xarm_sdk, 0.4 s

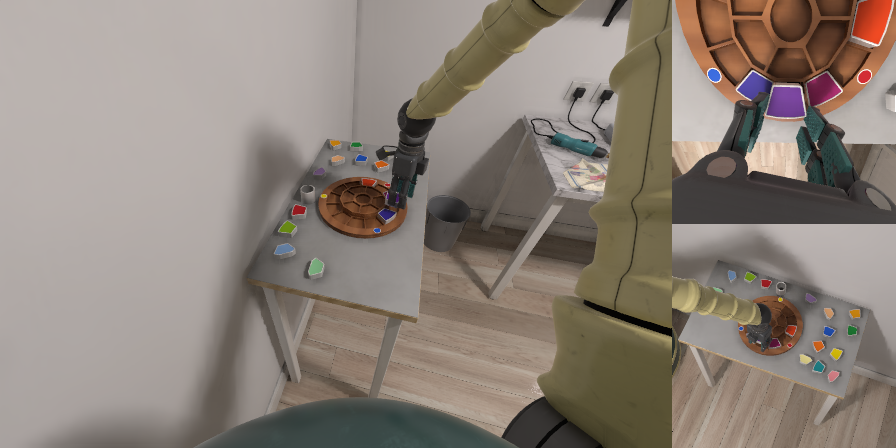R 704 -405 72, -1 0 -100, 66 -75 -1, 48. Base. Camera 129 -26 608, 68 -22 -70, -30 -95 0
arm.set_servo_cartesian([703.6, -405.3, 71.6, -179.6, 0.2, 41.3])
arm.set_gripper_position(366)
base.move(0.0, 0.0, 0.0)

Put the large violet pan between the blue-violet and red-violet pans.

arm.set_servo_cartesian([705.7, -409.5, 70.2, -180.0, 0.5, 42.4])
arm.set_gripper_position(307)
